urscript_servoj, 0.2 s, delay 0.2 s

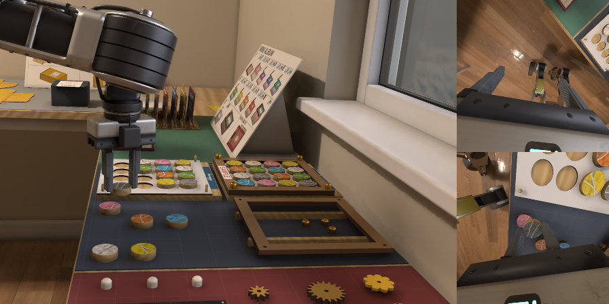R joints 78 59 -96 126 -105 80 -16, 334 -209 56, 0 0 -100, 100 -8 0, 36. L joints -25 126 38 128 -60 76 -126, 324 240 249, 0 0 -100, 0 -100 0, 110. Torso joints 366. Base. Camera -91 -1027 384, 61 74 -27, 78 -62 7
servoj([1.3531, 1.0271, -1.6822, 2.2059, -1.8361, 1.4014, -0.2795]) # right
rq_move(171) # right
servoj([-0.4408, 2.1980, 0.6552, 2.2351, -1.0484, 1.3264, -2.2060]) # left
rq_move(0) # left
set_torso([0.366])
set_base([0.000, 0.000, 0.0000])

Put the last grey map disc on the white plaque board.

servoj([1.3434, 0.7131, -1.6043, 1.9023, -1.7919, 1.4527, 0.4977]) # right
rq_move(193) # right
servoj([-0.4386, 2.1982, 0.6567, 2.2337, -1.0455, 1.3291, -2.2071]) # left
set_torso([0.365])
set_base([0.000, 0.000, -0.0001])
